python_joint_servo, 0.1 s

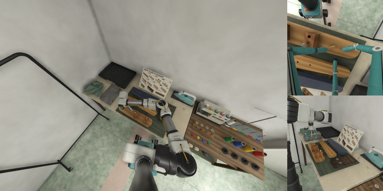R joints 75 -17 -100 78 79 -82 36, 413 298 922, -4 0 -100, 49 87 -2, 56, tips 0 -33 177, 28 16 178, -33 19 191. Torso joints 483. Base. Camera 42 15 1991, 48 11 -87, 23 -97 0
arm.servo_j([1.310, -0.293, -1.745, 1.363, 1.376, -1.428, 0.631])
arm.gripper.move(0.056)
arm.move_thumb(0.000, -0.033, 0.177)
arm.move_index(0.028, 0.016, 0.178)
arm.move_middle(-0.033, 0.019, 0.191)
torso.move(0.483)
base.move(0.000, 0.000, 0.000)

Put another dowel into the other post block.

arm.servo_j([1.271, -0.290, -1.736, 1.351, 1.336, -1.435, 0.969])
arm.gripper.move(0.038)
arm.move_thumb(0.000, -0.022, 0.168)
arm.move_index(0.019, 0.011, 0.168)
arm.move_middle(-0.024, 0.014, 0.168)
